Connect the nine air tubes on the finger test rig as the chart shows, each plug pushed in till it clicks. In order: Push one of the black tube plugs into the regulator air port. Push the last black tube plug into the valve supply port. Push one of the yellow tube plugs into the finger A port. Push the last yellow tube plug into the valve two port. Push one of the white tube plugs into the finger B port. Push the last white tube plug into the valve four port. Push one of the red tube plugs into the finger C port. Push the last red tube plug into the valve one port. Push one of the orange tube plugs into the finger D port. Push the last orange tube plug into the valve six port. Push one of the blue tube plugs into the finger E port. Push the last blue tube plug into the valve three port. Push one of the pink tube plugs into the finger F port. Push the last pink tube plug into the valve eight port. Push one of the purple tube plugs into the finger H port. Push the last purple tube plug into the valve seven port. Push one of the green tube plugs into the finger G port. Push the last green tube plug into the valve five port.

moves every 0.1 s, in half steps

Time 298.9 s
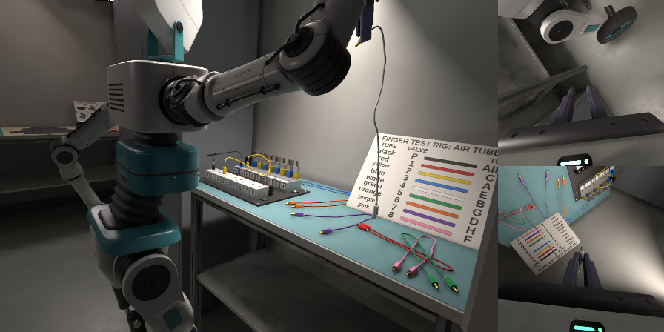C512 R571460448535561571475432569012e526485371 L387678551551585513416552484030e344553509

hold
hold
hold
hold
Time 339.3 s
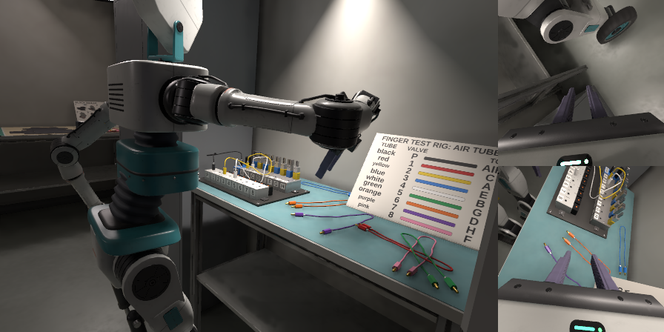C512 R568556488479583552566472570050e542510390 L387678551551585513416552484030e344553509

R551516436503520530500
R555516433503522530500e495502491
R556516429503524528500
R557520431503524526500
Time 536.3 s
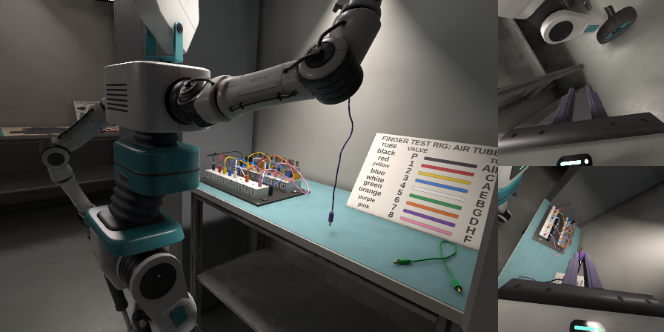C512 R555462463490557581552433553012e535488380 L380678547549585517418552477030e340553501

hold
hold
hold
hold
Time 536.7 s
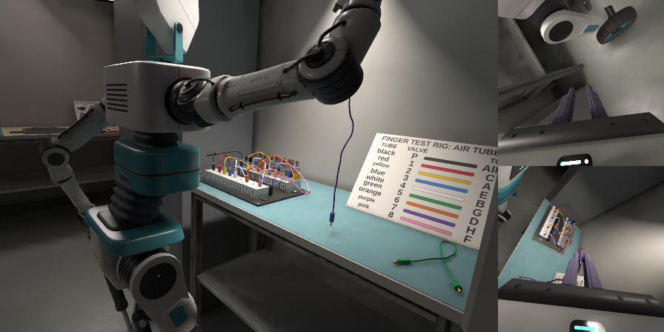C512 R555462463490557581552433553012e535488380 L380678547549585517418552477030e340553501

hold
hold
hold
hold
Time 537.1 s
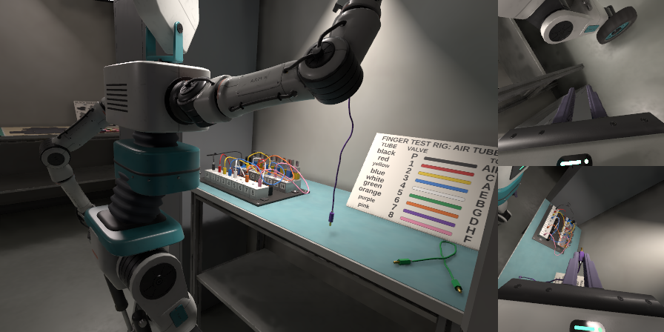C512 R555462463490557581552433553012e535488380 L380678547549585517418552477030e340553501

hold
hold
R531504509502514498500
R564506513504524496500
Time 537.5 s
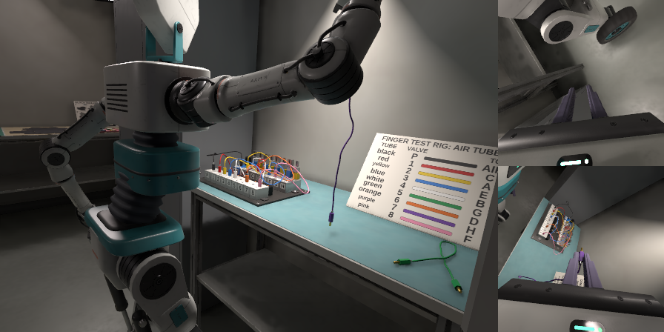C512 R558462463494557582553432551012e535488380 L380678547549585517418552477030e340553501

R572506514503528494500
R568506512501530492500
R564508511501528490500
R561510509499528490500
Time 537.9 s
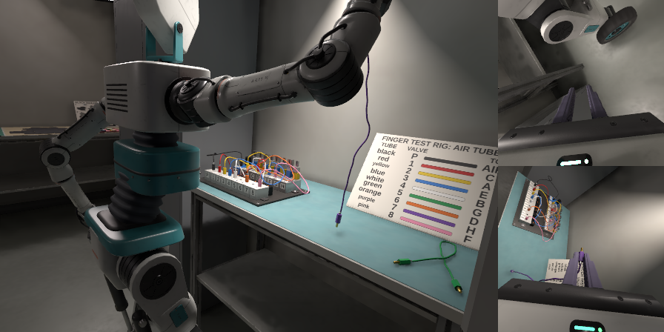C512 R573464466515556582559429538012e536489380 L380678547549585517418552477030e340553501

R561516507495526489500
R557524506488522487500
R545540505479516488500
R529554507471508489500
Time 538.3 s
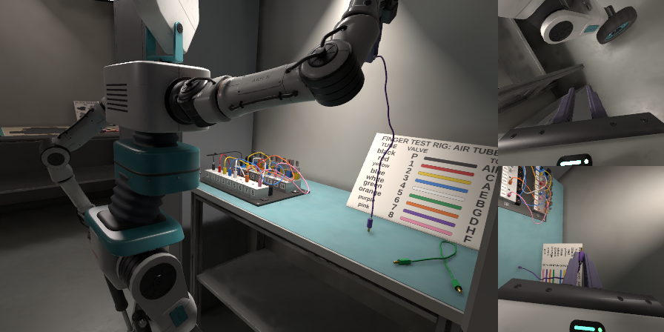C512 R585470468533561573558427535012e537489382 L380678547549585517418552477030e340553501

R509558509467500490500e505486511
R493558509465494492500
R487550510467490494500
R487546514467488494500
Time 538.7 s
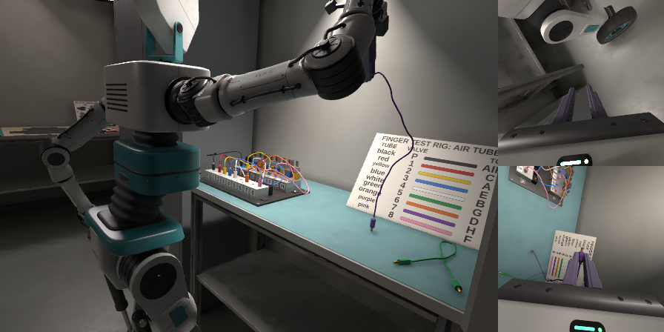C512 R585482470535575556552434555012e538486385 L380678547549585517418552477030e340553501

R488538516469486491500
R486530518469484490500
R486526518470482487500
R484524520472480487500
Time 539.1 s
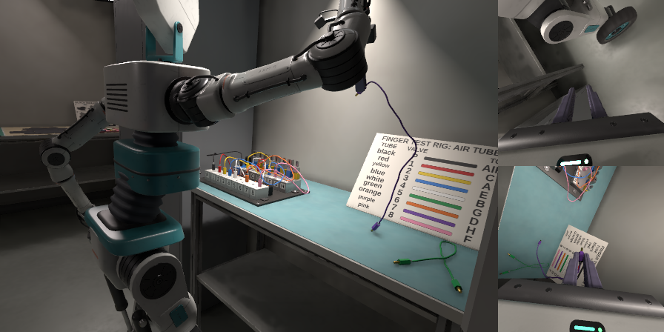C512 R582490474536584542539446575012e541482391 L380678547549585517418552477030e340553501

R475520525474480485500
R461520531476480485500e503476522
R457522531476480485500
R457522531476480485500
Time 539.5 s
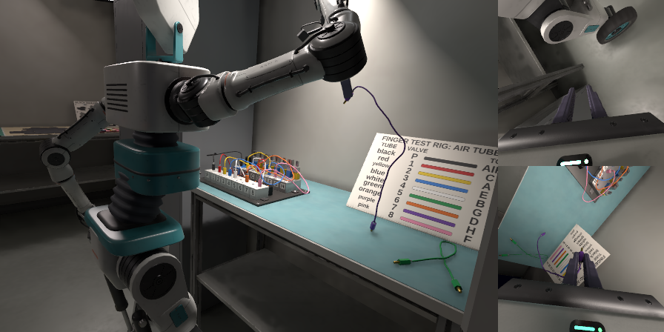C512 R575494480541586531520458589012e542477396 L380678547549585517418552477030e340553501

R462532535476480485500
R466540536476480485500
R472550539476478485500
R475558543476478485500
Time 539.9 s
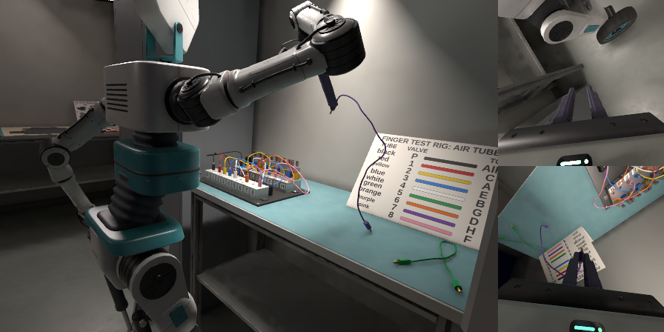C512 R567503488548585522501475597012e544474404 L380678546549585517418552477030e340553501

R477564547478476486500
R478564551482474486500
R474562557486474485500e510496549
R471562564488472487500e508496553
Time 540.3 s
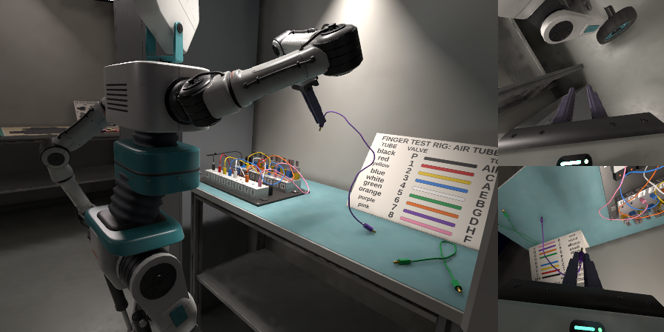C512 R563516497553583519483489598012e547474415 L380678547549585517418552477030e340553501

R468562568491470489500e508502555
R466562568495470489500
R466562570497470490500
R466562574499470492500
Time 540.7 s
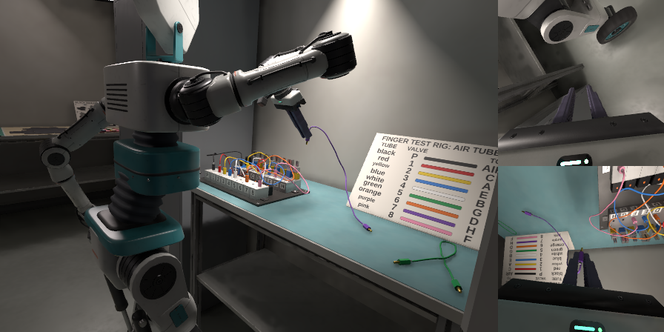C512 R555529512556579525461498592012e549475428 L380678547549585517418552477030e340553501

R468562576501472492500
R468564576503474494500e501522560
R472566574503476494500
R476568569506478495500
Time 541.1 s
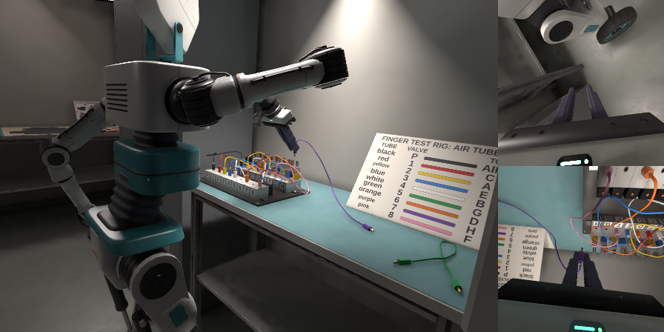C512 R547546531554575538441501581012e549481442 L380678547549585517418552477030e340553501

R482574554506484497500
R490576537504490498500
R496572521502494498500e503538522
R501562508e502530514
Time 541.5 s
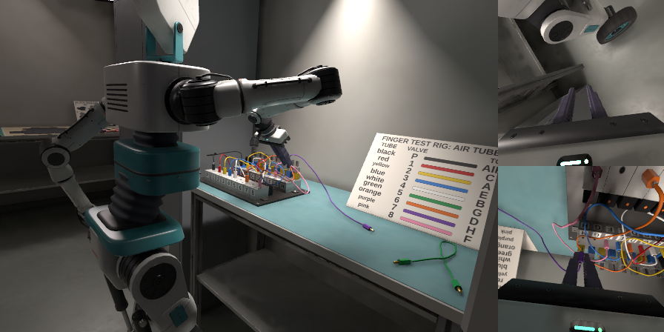C512 R544562540551573544434500575012e549490450 L380678547549585517418552477030e340553501

R502536502e502516504
hold
hold
R500498498500500500500
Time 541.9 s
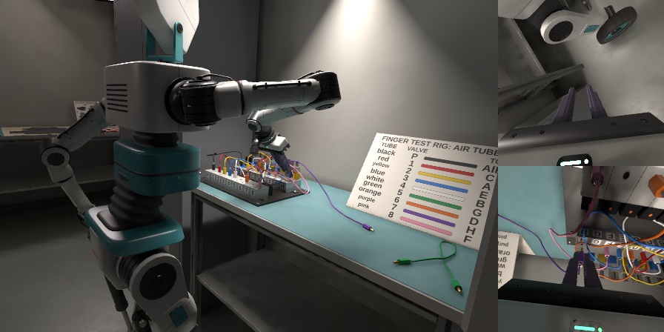C512 R545567541551573545434500575012e549493451 L380678547549585517418552477030e340553501

hold
R502500500
hold
hold
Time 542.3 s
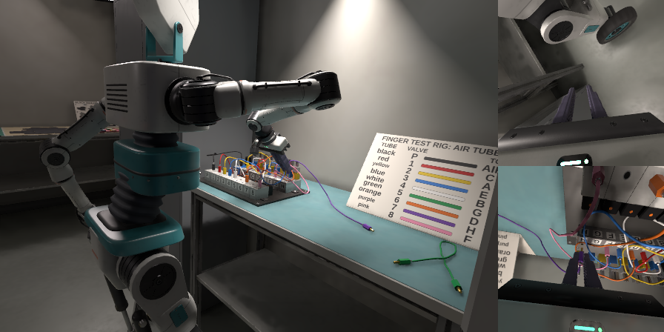C512 R545567540551573545434500575012e550493451 L380678547549585517418552477030e340553501

R502508500500500498500
R502514500502500498500
R502514502
R502512502
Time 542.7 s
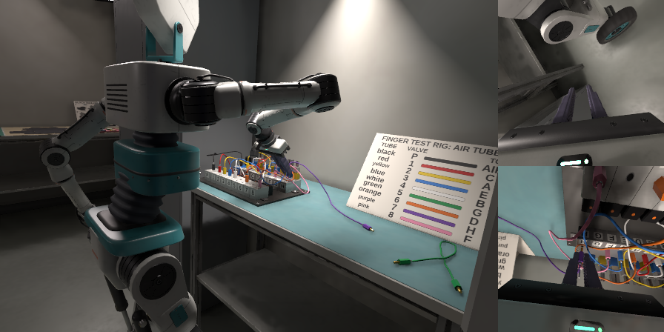C512 R545569541552572545434500575012e550494451 L380678547549585517418552477030e340553501

R502508502
R502506502
R502504504
R502504504
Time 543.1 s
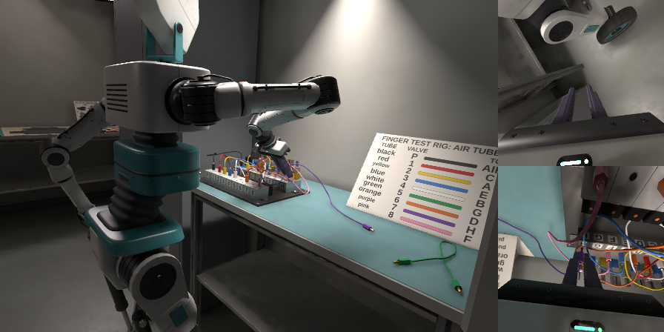C512 R546571541552573545434500575012e550495452 L380678547549585517418552477030e340553501

R502506502
R500506500
R500508498
R500508500
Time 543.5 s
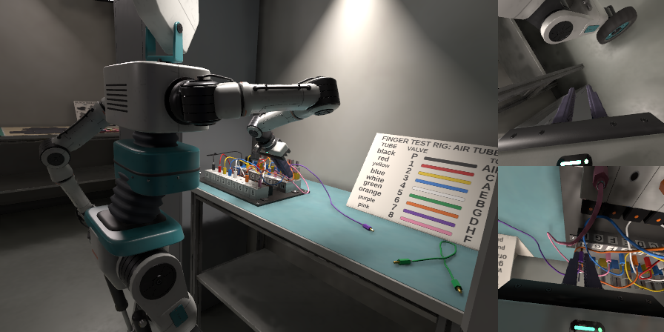C512 R546572541552572546434500575012e550496452 L380678546549585517418552477030e340553501

hold
hold
R500514500
R500520498
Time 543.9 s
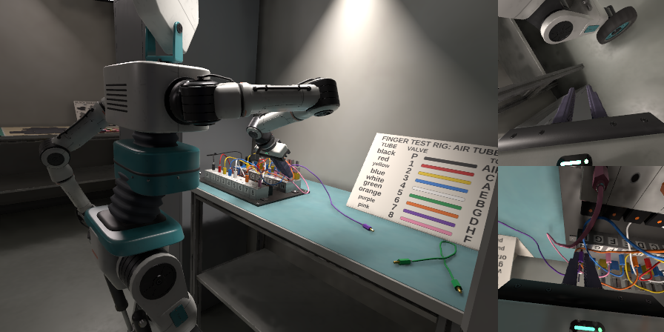C512 R546573541552572546434500575012e550497452 L380678546549585517418552477030e340553501

R500526500
R500528500
R500532498
R500532498
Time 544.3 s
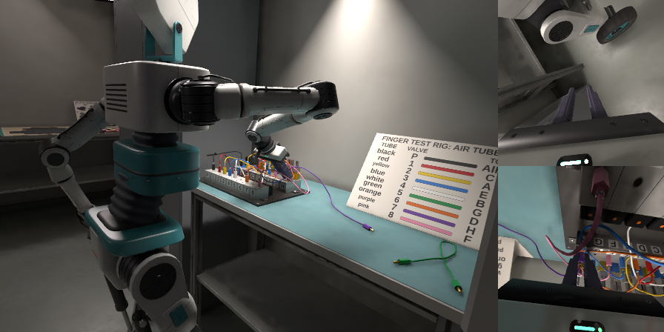C512 R546574541553570547434500575012e550499453 L380678546549585517418552477030e340553501

R500530498
hold
hold
R500520498
R500510498e498492502
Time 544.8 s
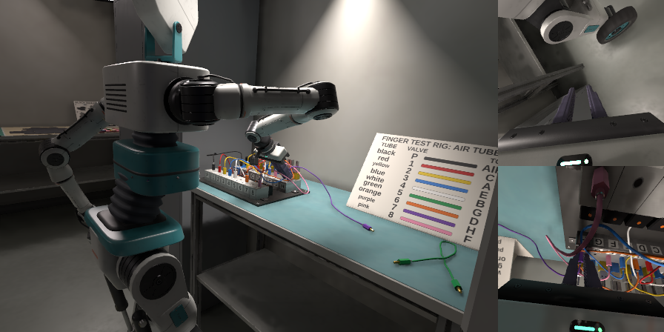C512 R546574541553570547434500575012e550499452 L380678546549585517418552477030e340553501

R500504498
R500498498
hold
hold
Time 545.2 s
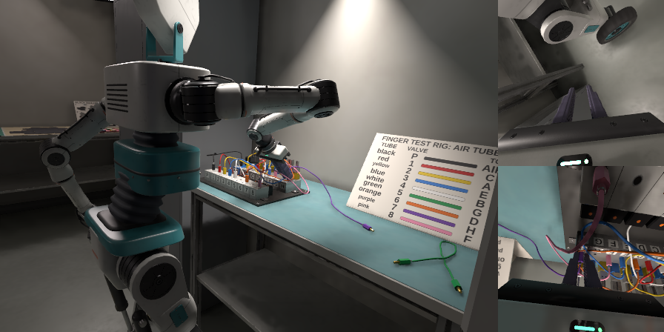C512 R546574541552572546434500575012e550498452 L380678547549585517418552477030e340553501

R500498498500500500510
hold
hold
hold
R491486495
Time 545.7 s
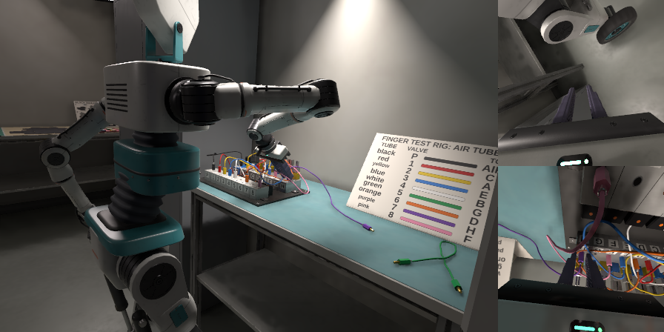C512 R546574541552572546434500575022e550498452 L380678547549585517418552477030e340553501

R478462482
R473436477500500500503e500460484
R475418479e494446487
R494412481496496496520
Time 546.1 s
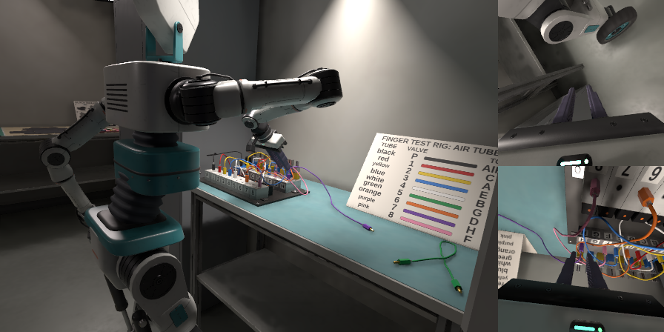C512 R541561537552572546434499575025e550490449 L380678546549585517418552477030e340553501

R522416481489490489500
R546438483482486486505
R565472485478482482500
R575494485476480481500
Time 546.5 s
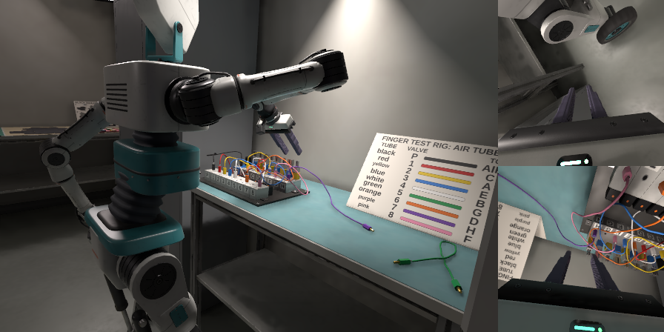C512 R550548533554572543427515566050e550481441 L380678547549585517418552477030e340553501

R576504481474482481500e499488476
R572504482472482483500
R568502480470482485500
R564504479470484487500
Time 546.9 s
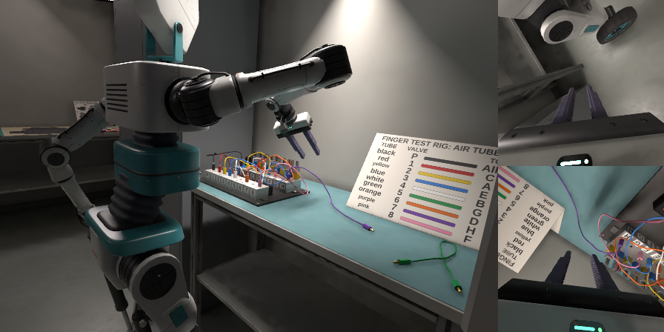C512 R566549529558573536422538550050e549479436 L380678547549585517418552477030e340553501

R560506477469484490500
R556504476467486492500
R551504474465488494500e495488511
R545504473463488494500e494484515
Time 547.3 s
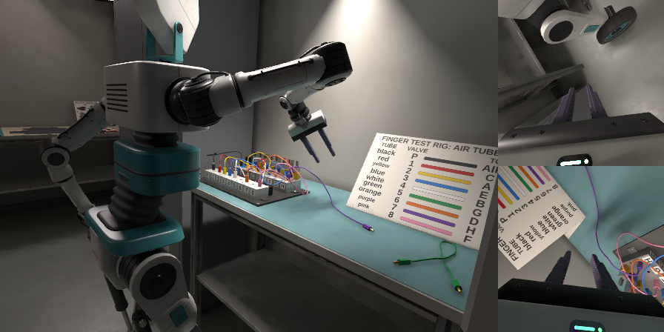C512 R579550524559577523420553529050e549478436 L380678547549585517418552477030e340553501

R543504471463488496500e494488517
R541504469464488498500
R537504470464490500500
R532504466464490502500
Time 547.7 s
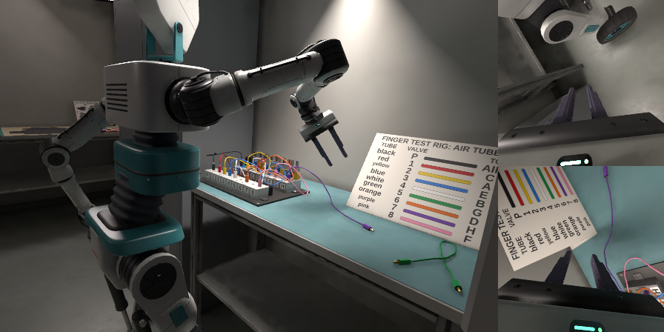C512 R588551517559581506419559506050e548476440 L380678547549585517418552477030e340553501

R530506464464490506500
R528510461467490510500
R525512459470488516500
R523514453470488520500
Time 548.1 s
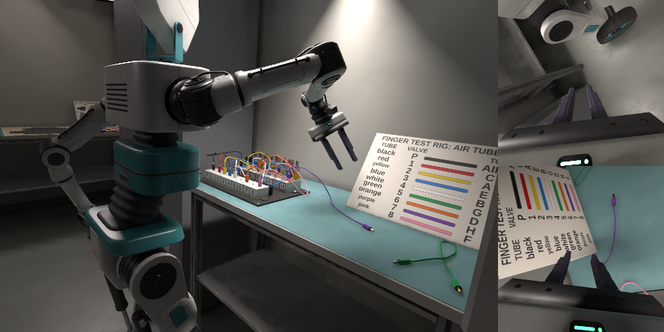C512 R594553508552585490415551484050e548478443 L380678547549585517418552477030e340553501

R518516450472488521500
R516518444472490519500e500506504
R515516436470492520500
R512514430468494516500
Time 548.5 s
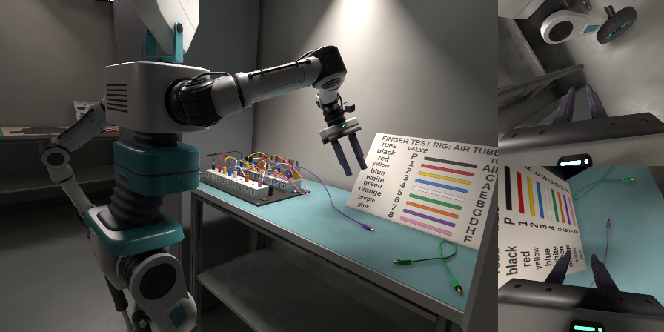C512 R598556496540588474411531468050e548480444 L380678547549585517418552477030e340553501

R507516423465494512500e508522501
R505516421463496508500e508526501
R501514421462500506500
R499512422462504502500
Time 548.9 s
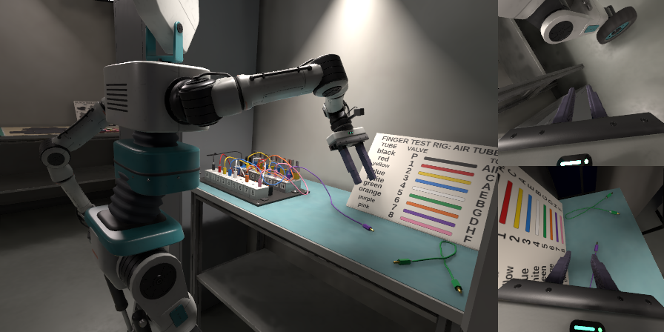C512 R599560478534580452410514459050e550484444 L380678547549585517418552477030e340553501

R497510422462506500500
R495516422464508500500
R491526424464510500500
R493544436470510499500
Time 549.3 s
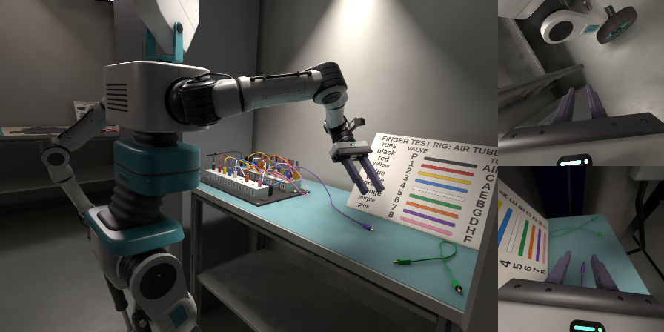C512 R598564461531564429407502462050e550490446 L380678547549585517418552477030e340553501

R495568460484508500500e503548522
R496564482492504499500e498538520
R498532496
R500506500
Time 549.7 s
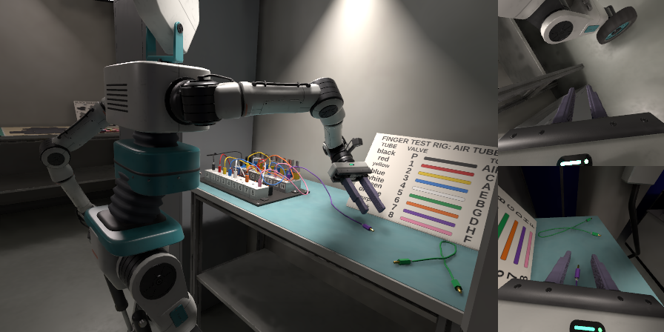C512 R597575456528557423406500466050e550497450 L380678547549585517418552477030e340553501

hold
hold
hold
R497524510502502500473
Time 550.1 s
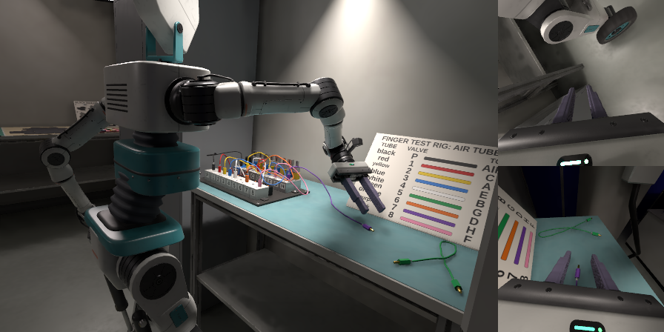C512 R597575456528557423406500466050e550497450 L380678547549585517418552477030e340553501

R496546519
R496552519e494552521 Le500498500
R496544515500500500500
R497536508500500500500
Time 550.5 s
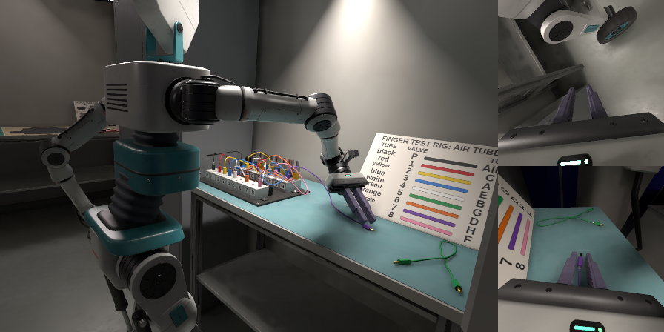C512 R596586459527557423406500467023e549507454 L380678546549585517418552477030e340553501

R499528506
R500516504
hold
hold
R500504500500500500477
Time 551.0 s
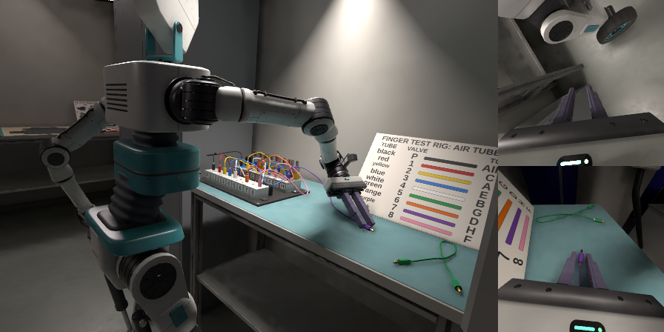C512 R596588460527557422406500467023e548510456 L380678547549585517418552477030e340553501

hold
hold
hold
hold
hold
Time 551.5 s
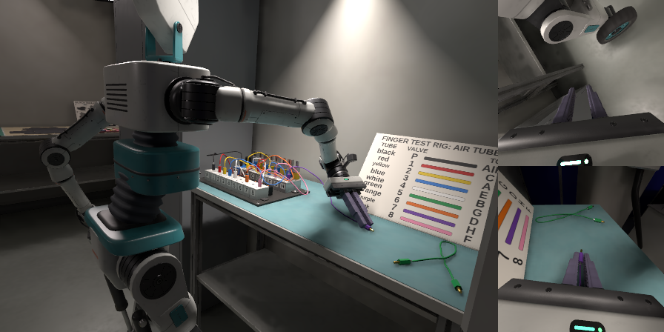C512 R596588460527557422406500467012e548510457 L380678547549585517418552477030e340553501

R497472506516498500500
R489442513528496501500
R480442516534494500500
R472464521536492498500
